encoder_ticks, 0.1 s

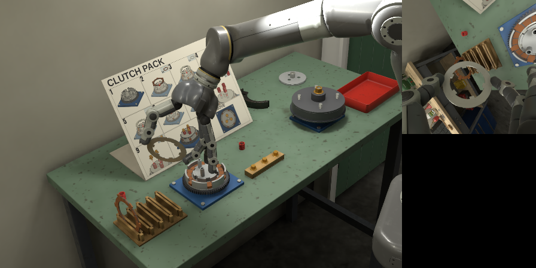R joints -44 16 -44 101 35 62 105, 651 195 183, 34 49 -80, -72 -40 -56, 91, tips 0 -61 176, 30 114 166, 0 53 178, -30 113 165. Torso joints 623. Base. Camera 55 1055 897, 42 -72 -55, -88 -46 -7
1553,2234,1553,3200,2449,2756,3243,91,0,-61,176,30,114,166,0,53,178,-30,113,165,623,0,0,2048

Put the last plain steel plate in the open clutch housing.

1577,2184,1577,3255,2463,2691,3046,76,0,-58,176,30,113,166,0,49,178,-30,113,165,623,0,0,2048
